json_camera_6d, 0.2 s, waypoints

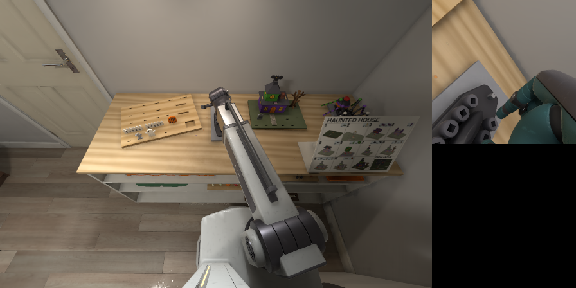R 37 -192 960, 25 54 80, -8 -81 58, 10, tips 21 27 123, 21 74 124, 5 29 74, -8 26 70, -18 29 63. Base. Head 0 57. Camera 799, 0 -54 -84
{"arm": {"position": [0.037, -0.192, 0.960], "rotation": [-0.966, 0.204, 0.159, -0.077, -0.813, 0.577], "gripper": 0.010, "thumb": [0.021, 0.027, 0.123], "index": [0.021, 0.074, 0.124], "middle": [0.005, 0.029, 0.074], "ring": [-0.008, 0.026, 0.070], "little": [-0.018, 0.029, 0.063]}, "base": [0.000, 0.000, 0.000], "head": [0.000, 1.000]}

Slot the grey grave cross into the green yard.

{"arm": {"position": [-0.020, -0.187, 0.954], "rotation": [-0.970, 0.210, 0.126, -0.103, -0.816, 0.569], "gripper": 0.009, "thumb": [0.021, 0.027, 0.123], "index": [0.021, 0.073, 0.124], "middle": [0.005, 0.029, 0.074], "ring": [-0.008, 0.026, 0.068], "little": [-0.016, 0.029, 0.065]}, "base": [0.000, 0.000, 0.000], "head": [0.000, 0.999]}
